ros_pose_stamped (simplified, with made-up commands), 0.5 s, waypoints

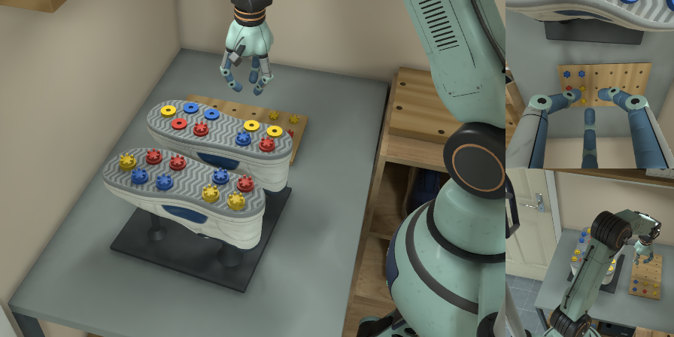R 440 -226 187, 0 0 -100, 86 -50 0, 30, tips 0 -23 147, 20 11 147, -20 12 147. Base. Camera 144 714 895, 21 -69 -70, -95 -30 1
pose: {position: {x: 0.4402, y: -0.2262, z: 0.1874}, orientation: {x: -0.867, y: -0.499, z: 0.002, w: 0.001}}
gripper: {position: 0.0302}
thumb: {thumb_x: 0.0000, thumb_y: -0.0232, thumb_z: 0.1467}
index: {index_x: 0.0202, index_y: 0.0114, index_z: 0.1468}
middle: {middle_x: -0.0199, middle_y: 0.0115, middle_z: 0.1465}
base: {forward: 0.0000, left: 0.0000, turn_left: 0.000}

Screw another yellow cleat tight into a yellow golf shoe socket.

pose: {position: {x: 0.4163, y: -0.3333, z: 0.0639}, orientation: {x: -0.724, y: -0.690, z: 0.004, w: -0.002}}
gripper: {position: 0.0300}
thumb: {thumb_x: 0.0000, thumb_y: -0.0233, thumb_z: 0.1467}
index: {index_x: 0.0212, index_y: 0.0110, index_z: 0.1469}
middle: {middle_x: -0.0194, middle_y: 0.0119, middle_z: 0.1466}
base: {forward: 0.0001, left: 0.0000, turn_left: 0.000}
